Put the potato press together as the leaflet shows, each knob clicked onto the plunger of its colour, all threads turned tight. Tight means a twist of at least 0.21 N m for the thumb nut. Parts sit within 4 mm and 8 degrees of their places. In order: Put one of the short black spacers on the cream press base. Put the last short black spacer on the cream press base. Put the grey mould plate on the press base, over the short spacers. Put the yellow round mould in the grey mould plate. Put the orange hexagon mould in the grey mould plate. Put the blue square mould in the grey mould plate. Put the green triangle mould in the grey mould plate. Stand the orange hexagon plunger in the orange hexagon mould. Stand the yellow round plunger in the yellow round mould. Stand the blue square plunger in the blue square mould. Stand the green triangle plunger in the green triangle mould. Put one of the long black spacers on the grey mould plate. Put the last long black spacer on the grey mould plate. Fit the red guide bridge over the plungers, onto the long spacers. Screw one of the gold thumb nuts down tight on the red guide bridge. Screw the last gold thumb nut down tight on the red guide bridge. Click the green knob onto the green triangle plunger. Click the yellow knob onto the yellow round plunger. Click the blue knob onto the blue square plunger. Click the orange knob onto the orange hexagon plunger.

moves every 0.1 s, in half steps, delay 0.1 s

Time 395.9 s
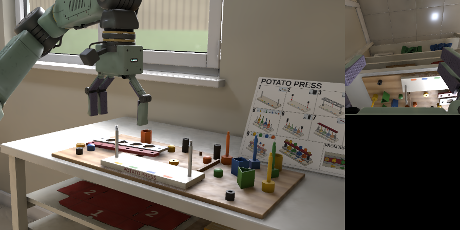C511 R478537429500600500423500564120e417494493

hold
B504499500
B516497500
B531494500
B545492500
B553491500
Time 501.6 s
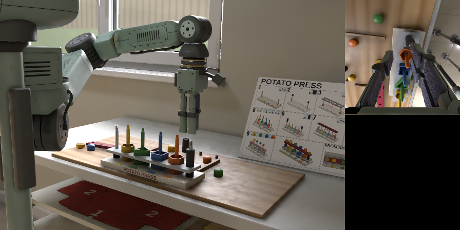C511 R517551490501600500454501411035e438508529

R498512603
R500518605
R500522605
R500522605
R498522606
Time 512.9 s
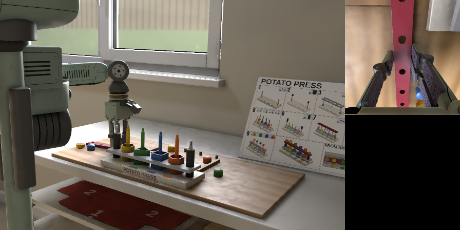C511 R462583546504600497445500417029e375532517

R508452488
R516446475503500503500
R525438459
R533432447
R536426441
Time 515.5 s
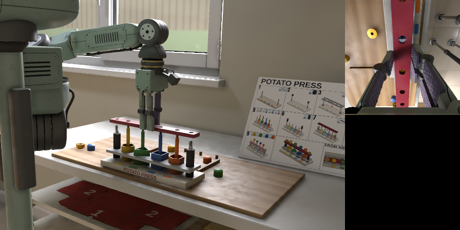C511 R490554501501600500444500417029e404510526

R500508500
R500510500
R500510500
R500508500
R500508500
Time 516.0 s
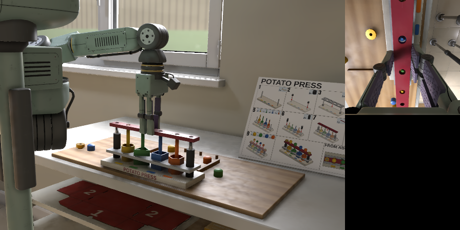C511 R490557501501600500444500417029e404511527

R500510500
R500510500
R500508500
R500508500
R500508500
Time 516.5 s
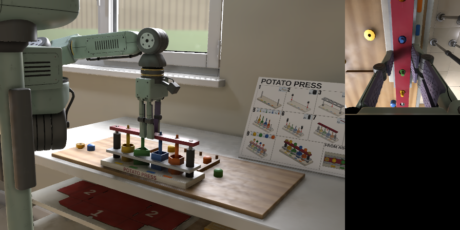C511 R490559501501600500444500417029e404512527

R500508500
R500508500
R500508500
R500506500
hold
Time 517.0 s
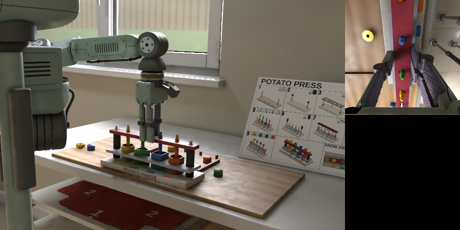C511 R490562501501600500444500417029e404513527

hold
hold
R500500500500500500510
hold
hold
hold
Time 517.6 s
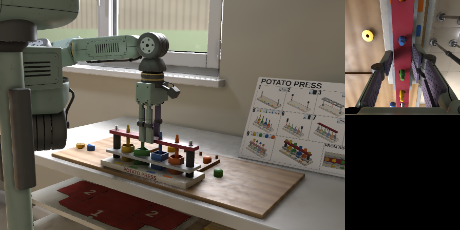C511 R490562501500600500444500417038e404513527

hold
hold
R499488501
R497470503
R485456513500498500500
R466450528500494500500
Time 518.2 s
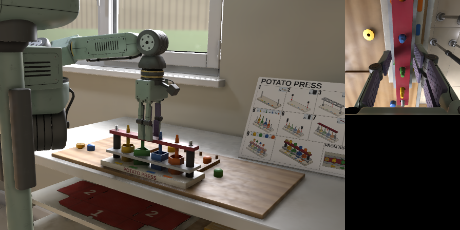C511 R489558502500600500444500417039e403512526

R446460545500490500506
R430478560500486500500
R421492568500486500500e418524468
R418500568500486500500e414502448
R418506568501486501500e421502447
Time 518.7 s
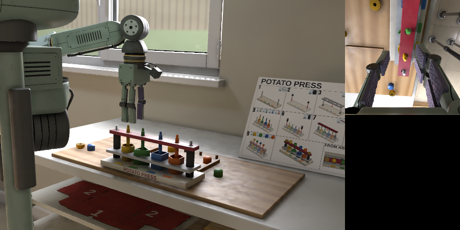C511 R475551514501600500452501412045e388515521

R420512566501486501500e434500447
R420520569500486503500e437498444
R423530566501486501500e446514454
R426538564500486500500e454524463
R426542564500486500500e459506457
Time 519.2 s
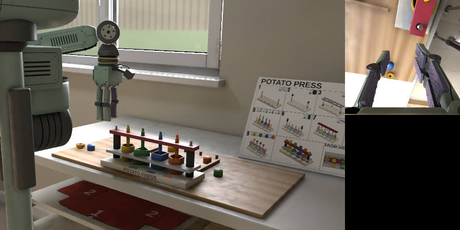C511 R453555532501600500464500407045e369517507

R424542565501486501500e466500458
R424542562501486501500
R432542558501488501500
R439540552501490501500
R454540538501492501500
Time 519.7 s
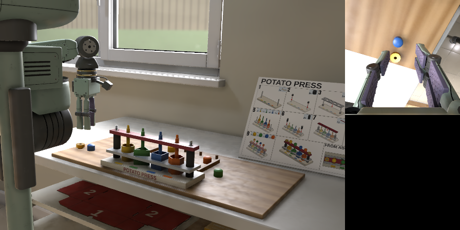C511 R433566549501600499476500403045e360521498

R476542521
R494534508
hold
hold
hold
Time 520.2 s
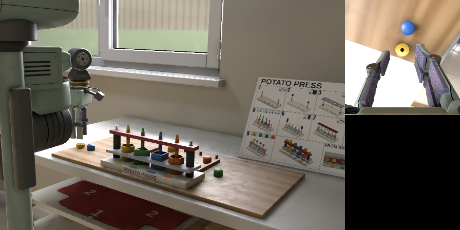C511 R426575555500600500479500402045e358526497

R500500500
R500512500500498500500
R500530500
R500540500
R500540500
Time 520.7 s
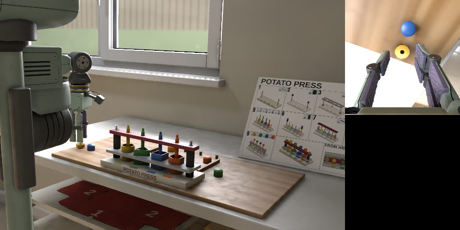C511 R426580555500600500480500402045e357529497

R501528499501500499475
hold
R500502500500500500500
hold
hold
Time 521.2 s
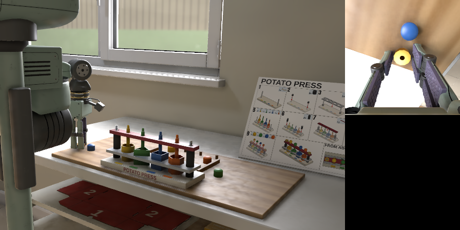C511 R426584555500600500480500402028e357531497

hold
hold
hold
R500488500500498500490
R503468497500494500500
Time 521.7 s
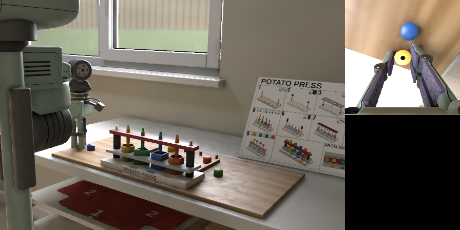C511 R426584555500600500480500402027e357531497

R509456492500482500500
R516456485500464500500
R524458476500448500500
R528466472500438500500
R531472469499432499500
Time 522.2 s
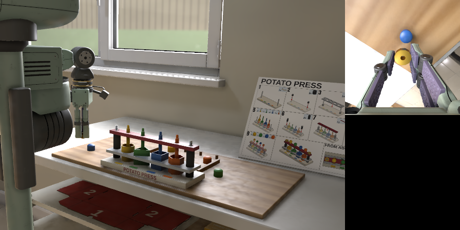C511 R430573551500600501511501401027e358523497

R533474468499428499500
R531472469500428500500
R531472469500430500500e511480503
R531474469499430499500e511486506
R533474468499428499500e512486508
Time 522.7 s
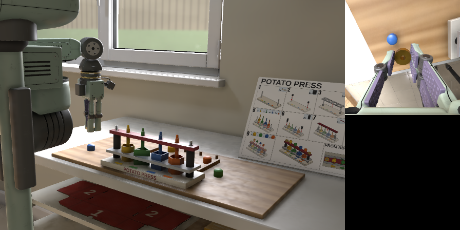C511 R439566542500600501570501428027e361513495

R533472468500428500500e514484506
R531474469500430500500e515490511
R531474469499428499500e515492514
R533472468499426499500e515498519
R533474468497428500500e517500522
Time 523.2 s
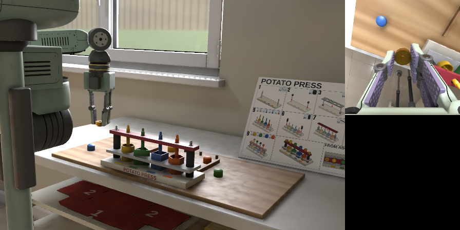C511 R448558534500600501599500487027e365509498

R531474469499430501500e517496519
R531474469500428500500e519494518
R533474468500428500500e520494520
R533474468499430499500e524504527
R531474469499430499500e524500524
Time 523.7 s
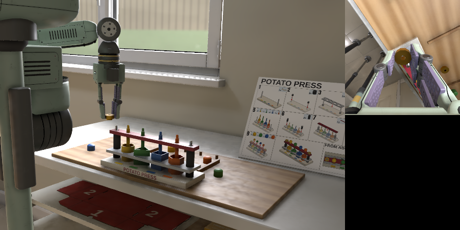C511 R457551525500600501586500551027e370508503

R527482473500436500500e523500523
R521492479499450501500e517502519
R515508487499468499500e511510515
R507524493499484499500e501514510
R503526497500494500500
